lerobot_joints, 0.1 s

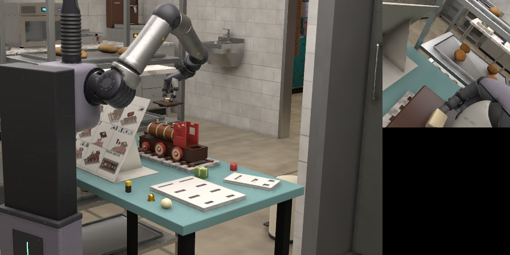R joints 150 17 5 96 26 -61 -87, 459 -104 231, -24 8 -97, 27 96 2, 11, tips 13 22 104, 13 54 105, 5 37 55, -9 35 49. Torso joints 829. Base. Camera -1357 -1273 615, 84 49 -22, 51 -86 2
{"j1.pos": 150.0, "j2.pos": 17.2, "j3.pos": 5.1, "j4.pos": 96.0, "j5.pos": 25.9, "j6.pos": -61.2, "j7.pos": -86.9, "grip.pos": 14, "thumb_x.pos": 12.9, "thumb_y.pos": 21.8, "thumb_z.pos": 104.1, "index_x.pos": 12.8, "index_y.pos": 54.3, "index_z.pos": 104.8, "middle_x.pos": 5.3, "middle_y.pos": 37.2, "middle_z.pos": 54.7, "ring_x.pos": -8.6, "ring_y.pos": 35.1, "ring_z.pos": 48.6, "t1.pos": 828.7, "forward.pos": 0.0, "left.pos": 0.0, "turn_left.pos": 0.0}

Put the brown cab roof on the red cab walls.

{"j1.pos": 151.9, "j2.pos": 24.7, "j3.pos": -2.9, "j4.pos": 96.4, "j5.pos": 19.2, "j6.pos": -66.1, "j7.pos": -93.3, "grip.pos": 0, "thumb_x.pos": 13.0, "thumb_y.pos": 27.5, "thumb_z.pos": 102.8, "index_x.pos": 13.7, "index_y.pos": 49.0, "index_z.pos": 103.9, "middle_x.pos": 5.2, "middle_y.pos": 37.7, "middle_z.pos": 55.2, "ring_x.pos": -8.6, "ring_y.pos": 35.1, "ring_z.pos": 48.5, "t1.pos": 828.8, "forward.pos": -0.1, "left.pos": 0.0, "turn_left.pos": 0.0}
